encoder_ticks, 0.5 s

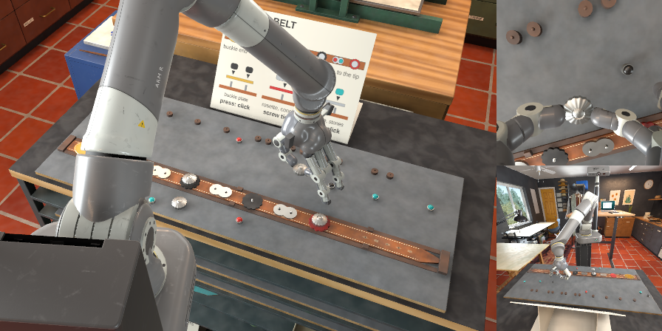R joints 4 47 -40 106 30 50 49, 500 -305 64, 1 0 -100, -64 -77 0, 28, tips 0 -28 158, 30 97 175, 0 23 160, -30 104 172. Torso joints 829. Base. Camera -344 -231 958, 69 5 -73, 7 -100 1
2091,2582,1594,3252,2392,2622,2603,28,0,-28,158,30,97,175,0,23,160,-30,104,172,829,0,0,2048

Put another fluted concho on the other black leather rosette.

1933,2493,1529,3455,2469,2540,2779,13,0,-23,156,30,94,177,0,16,157,-30,97,175,829,0,0,2048
